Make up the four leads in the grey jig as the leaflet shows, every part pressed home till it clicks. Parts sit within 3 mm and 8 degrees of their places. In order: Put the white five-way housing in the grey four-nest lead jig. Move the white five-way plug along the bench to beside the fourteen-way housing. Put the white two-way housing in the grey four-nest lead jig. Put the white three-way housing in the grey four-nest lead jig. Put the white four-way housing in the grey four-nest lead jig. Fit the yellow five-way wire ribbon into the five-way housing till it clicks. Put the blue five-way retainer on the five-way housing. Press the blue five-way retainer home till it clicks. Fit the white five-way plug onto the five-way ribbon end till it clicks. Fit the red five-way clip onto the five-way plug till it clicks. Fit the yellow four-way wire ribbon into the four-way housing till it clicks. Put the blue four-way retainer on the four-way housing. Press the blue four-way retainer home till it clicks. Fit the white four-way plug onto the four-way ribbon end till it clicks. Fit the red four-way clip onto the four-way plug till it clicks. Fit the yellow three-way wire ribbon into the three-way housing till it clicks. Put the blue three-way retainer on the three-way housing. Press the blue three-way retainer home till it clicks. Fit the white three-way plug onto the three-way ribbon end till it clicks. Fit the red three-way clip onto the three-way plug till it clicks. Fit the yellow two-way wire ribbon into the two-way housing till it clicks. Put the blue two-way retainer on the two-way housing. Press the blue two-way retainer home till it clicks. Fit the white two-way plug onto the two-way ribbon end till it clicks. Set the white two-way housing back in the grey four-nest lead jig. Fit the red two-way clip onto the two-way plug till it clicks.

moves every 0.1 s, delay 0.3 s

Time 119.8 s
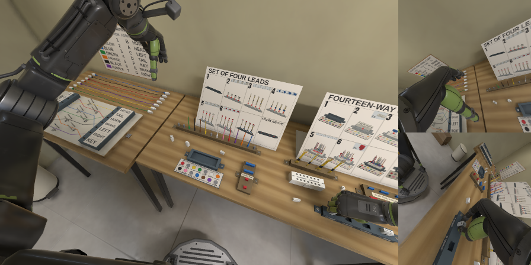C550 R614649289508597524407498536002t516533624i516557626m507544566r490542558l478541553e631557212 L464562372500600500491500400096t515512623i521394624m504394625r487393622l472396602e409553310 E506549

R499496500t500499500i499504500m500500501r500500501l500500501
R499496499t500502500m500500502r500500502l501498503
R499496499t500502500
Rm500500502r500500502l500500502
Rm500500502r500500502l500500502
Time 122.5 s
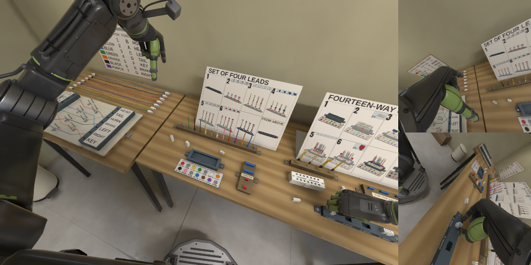C550 R614648289508597524407498536009t515529624i515564626m506544574r490540566l479540559e631557211 L464562372500600500491500400072t515512623i515395624m506456575r490460568l479461563e409553310 E506549

R489480505499502500500i500504500m500499501 L498518499500511500500t500486501i500514501
R472484515498503500500 L498524499500515499500t500488500i500513500
R460490523497504500500 L498528500500517499500t500487500i500513500
R454495527497504501500 L498529502500518499500t500488500i500512500
R452498528498504501500 L499528501500517499500t500489500i500512500
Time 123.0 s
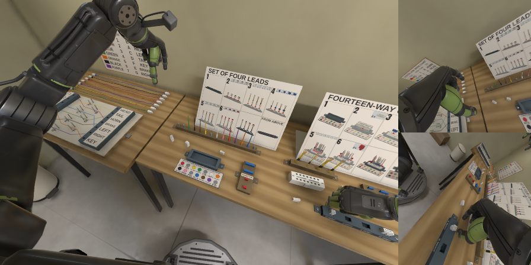C550 R610642291508597523407499538015t515526624i515568625m506544574r490540566l479540559e630556209 L464568372500600500479500402051t515499624i515409625m506456575r490460566l478461560e406556309 E506549

R452499527498505501500 L499525500501515500500t500490500i500512500
R452498526498505501500 L500520499501513500500t500491500i500510500
R452498527498505501500 L499514498500510499500t500491500i500505500
R453499527498505501500 L499508499500505499500t500500499
R453498527498505501500 L498503499500502500500t500494498i500508498m500500498r500500499l501500499
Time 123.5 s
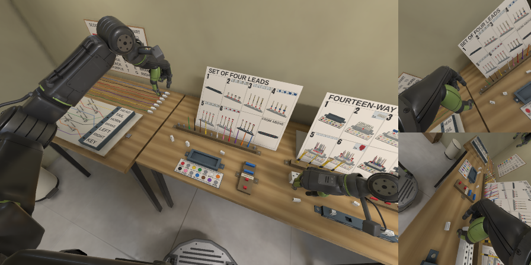C550 R586641305508598518411499545015t515526624i515568626m506543575r490540566l479540559e633556226 L465583373500600501450501414023t515481625i515429625m506456575r490460566l478461560e402566304 E506549

R453498527499506501500 L499500499t500498500i500502500m500501500r500499500l501500500
R453498527499506501500e482508550 Lt501492499i501507498m500500498r500500499l501499499
R452498528498505502500e478508550 Lt501487498i502511497m500500497r500500497l500500497
R453498528498505502500e474509548 Lt500501500i500499500m500500501r500500501l500500501
R453498527498505501500 Lt499505501i498492502m500500502
